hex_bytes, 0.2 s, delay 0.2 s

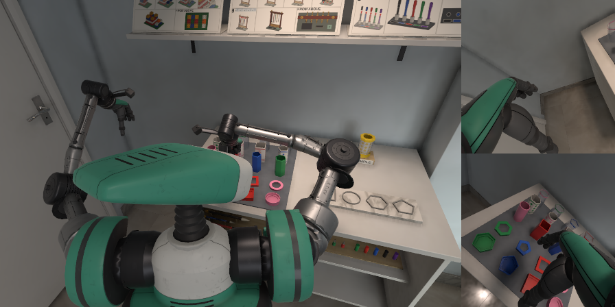R -48 600 772, -8 99 -8, 9 9 99, 96, tips 15 -12 123, 24 105 124, 6 106 125, -10 40 66, -21 39 60. L -441 498 902, 0 100 0, 1 0 -100, 96, tips 15 12 123, 21 -106 124, 4 -106 125, -13 -107 122, -28 -104 102. Base. Camera 784, -3 59 81, 100 5 0

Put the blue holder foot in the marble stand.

8717FA8337AF7C37FC000800800800800800800800800800800800800800800800800800800800800800000800800800800800800800800800800800800800800800800800800
